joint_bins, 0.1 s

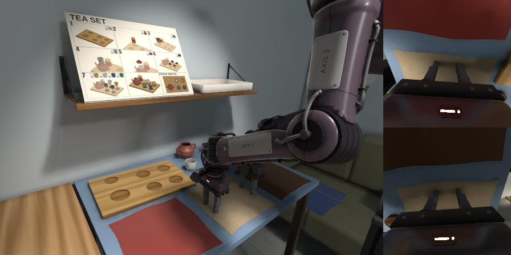R joints 12 2 -56 62 -27 -65 -9, 325 45 14, 0 0 -100, -100 1 0, 45. L joints -14 15 -7 83 -29 -64 -54, 329 241 14, 0 0 -100, 100 -2 0, 44. Torso joints 930. Base. Camera -109 695 502, 74 -59 -31, -61 -79 5

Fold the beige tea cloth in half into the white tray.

127 129 128 129 128 129 128 89 128 129 127 129 129 128 128 90 128 128 128 128
